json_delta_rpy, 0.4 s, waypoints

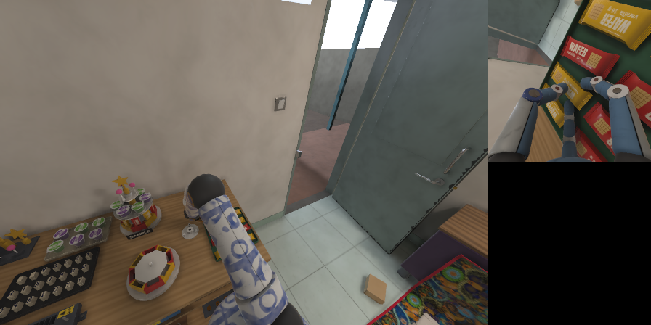R 535 -114 27, -5 -71 -71, 4 71 -71, 30, tips 0 -11 147, 25 14 147, -25 13 147. Base. Camera 34 107 772, 72 -42 -56, -50 -87 1

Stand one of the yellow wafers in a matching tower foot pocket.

{"arm": {"position": {"x": 0.0, "y": 0.0, "z": -0.2}, "rotation": {"roll": -0.1, "pitch": -0.3, "yaw": 0.2}, "grip": 0.17, "thumb": {"thumb_x": 0.0, "thumb_y": 6.5, "thumb_z": 0.0}, "index": {"index_x": -2.2, "index_y": -0.6, "index_z": -0.5}, "middle": {"middle_x": 2.2, "middle_y": -0.1, "middle_z": -0.5}}, "base": {"forward": -0.4, "left": -0.1, "turn_left": 0.0}}
